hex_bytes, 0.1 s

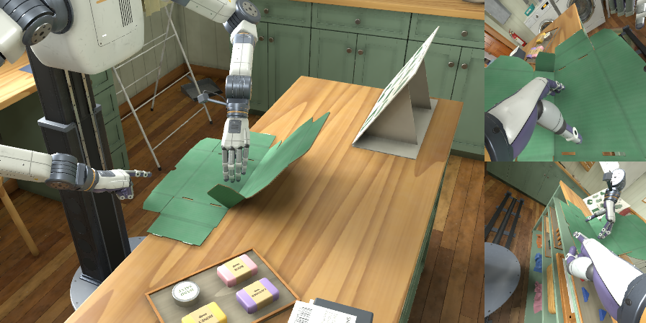R -351 835 1096, 17 98 12, 77 -21 60, 0, tips 25 83 87, 27 143 97, 6 40 64, -10 38 59, -21 38 55. L -59 797 1198, 0 100 -1, 13 1 99, 96, tips 15 12 123, 21 -106 124, 4 -107 125, -13 -107 122, -28 -103 103. Base. Camera 1624, -2 55 84, 100 3 0

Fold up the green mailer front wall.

81B7FD8577DC80A820FFF8008008008008008008008008008008008008008008008077FE811800800800000800800800800800800800800800800800800800800800800800800
